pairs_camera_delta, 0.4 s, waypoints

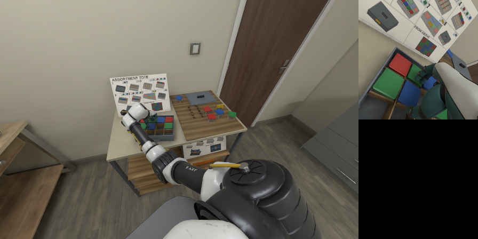R -195 26 813, 8 72 69, 8 -69 72, 59, tips 15 10 125, 24 83 126, 7 84 125, -10 41 64, -22 40 58. Base. Head -40 43. Camera 661, 1 -72 -69

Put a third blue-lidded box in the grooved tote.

position x=+0 y=-20 z=-20 thumb thumb_x=+0 thumb_y=+0 thumb_z=+0 index index_x=+0 index_y=+1 index_z=+0 middle middle_x=+0 middle_y=+0 middle_z=+0 ring ring_x=+0 ring_y=-1 ring_z=+2 little little_x=+1 little_y=-1 little_z=+1 | base forward=+0 left=+0 turn_left=+0.0
